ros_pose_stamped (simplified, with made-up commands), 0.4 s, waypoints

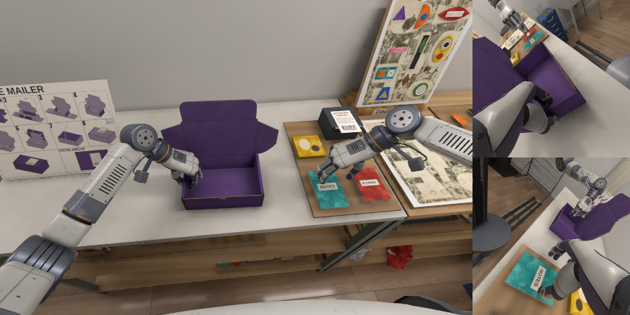R 456 -339 944, 0 1 -100, 1 100 1, 68, tips 15 5 124, 24 88 126, 6 88 126, -10 40 66, -21 39 60. L 511 108 891, 0 7 -100, 4 100 7, 5, tips 15 -34 124, 24 -53 125, 6 -53 124, -10 -43 55, -22 -42 51. Base. Head -6 52. Camera 125 -7 1502, 61 -6 -79, -10 -100 0
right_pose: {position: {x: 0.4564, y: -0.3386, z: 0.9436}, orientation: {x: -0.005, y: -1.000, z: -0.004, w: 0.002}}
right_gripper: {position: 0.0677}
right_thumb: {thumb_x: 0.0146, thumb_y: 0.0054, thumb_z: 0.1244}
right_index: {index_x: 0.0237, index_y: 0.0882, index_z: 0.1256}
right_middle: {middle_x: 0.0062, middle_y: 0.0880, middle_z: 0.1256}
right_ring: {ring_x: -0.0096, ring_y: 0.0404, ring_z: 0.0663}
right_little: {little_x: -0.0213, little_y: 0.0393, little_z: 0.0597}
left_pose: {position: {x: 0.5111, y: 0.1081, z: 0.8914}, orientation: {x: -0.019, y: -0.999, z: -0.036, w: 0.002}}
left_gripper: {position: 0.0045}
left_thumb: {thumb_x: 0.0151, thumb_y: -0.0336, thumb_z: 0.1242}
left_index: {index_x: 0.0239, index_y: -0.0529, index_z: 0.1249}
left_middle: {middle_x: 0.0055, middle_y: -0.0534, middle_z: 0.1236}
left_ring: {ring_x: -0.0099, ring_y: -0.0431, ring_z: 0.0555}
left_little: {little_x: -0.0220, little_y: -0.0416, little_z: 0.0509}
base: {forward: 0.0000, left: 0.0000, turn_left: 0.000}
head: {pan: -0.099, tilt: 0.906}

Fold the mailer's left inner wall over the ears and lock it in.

right_pose: {position: {x: 0.4553, y: -0.3396, z: 0.9257}, orientation: {x: -0.003, y: -1.000, z: 0.000, w: 0.001}}
right_gripper: {position: 0.0676}
right_thumb: {thumb_x: 0.0147, thumb_y: 0.0048, thumb_z: 0.1244}
right_middle: {middle_x: 0.0063, middle_y: 0.0873, middle_z: 0.1255}
right_ring: {ring_x: -0.0097, ring_y: 0.0397, ring_z: 0.0660}
right_little: {little_x: -0.0207, little_y: 0.0394, little_z: 0.0592}
left_pose: {position: {x: 0.5109, y: 0.1082, z: 0.8911}, orientation: {x: -0.019, y: -0.999, z: -0.036, w: 0.003}}
left_gripper: {position: 0.0000}
left_thumb: {thumb_x: 0.0170, thumb_y: -0.0521, thumb_z: 0.1178}
left_index: {index_x: 0.0216, index_y: -0.0437, index_z: 0.1211}
left_middle: {middle_x: 0.0052, middle_y: -0.0470, middle_z: 0.1204}
left_ring: {ring_x: -0.0102, ring_y: -0.0429, ring_z: 0.0560}
left_little: {little_x: -0.0209, little_y: -0.0418, little_z: 0.0516}
base: {forward: 0.0000, left: -0.0001, turn_left: 0.000}
